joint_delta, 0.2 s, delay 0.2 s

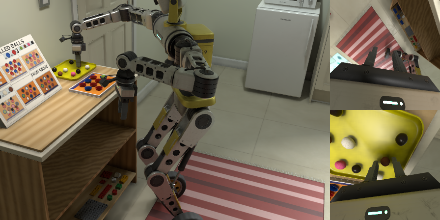R joints 84 68 -97 75 91 -77 15, 462 -474 41, 1 0 -100, -13 -99 0, 38. L joints 85 88 -78 129 -90 91 -136, 330 349 154, 10 1 -99, 5 -100 0, 42. Torso joints 379. Base. Camera 497 1597 851, -23 -85 -48, -97 24 4

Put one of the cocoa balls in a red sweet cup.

R500500500500500500500483 B500500500
